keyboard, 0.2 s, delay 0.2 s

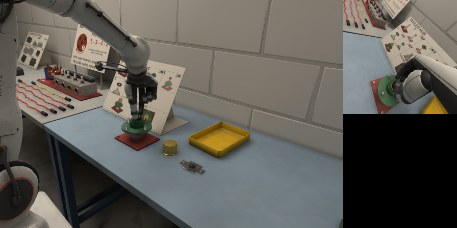R -126 376 898, 0 100 0, 5 0 100, 33, tips 21 39 177, 34 94 178, 9 94 178, -14 57 94, -31 55 85. Camera 492, 1 39 92, 100 -2 0

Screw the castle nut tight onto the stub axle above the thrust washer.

> x10 thumb 0 -2 0 index 0 -4 0 middle 0 -4 0
